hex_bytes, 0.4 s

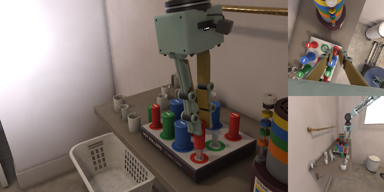R 105 297 508, 9 99 -10, -74 0 -67, 26. Camera 439, -3 41 91, 100 7 0

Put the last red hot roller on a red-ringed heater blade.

7CD7FF97B800800800FFF
